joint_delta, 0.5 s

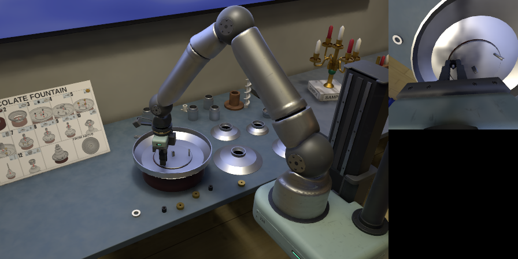R joints 78 40 17 110 -20 33 -11, 248 -441 98, 0 0 -100, -60 -80 0, 14. Torso joints 505. Base. Camera 653 477 874, -42 -73 -54, -87 50 1

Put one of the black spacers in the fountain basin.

R497507496500498492502516
